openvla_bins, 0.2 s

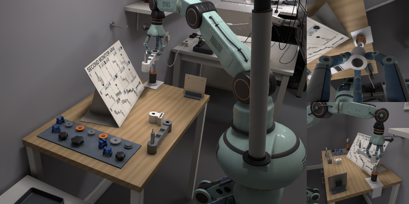R 8 -272 1630, -6 91 42, 96 -6 28, 39, tips 0 -27 146, 24 14 144, -24 13 146. Base. Camera 1529, 5 -88 -48

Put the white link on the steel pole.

125 126 138 128 144 136 43 128 128 128 128 128 128 128 128 128 128 128 128
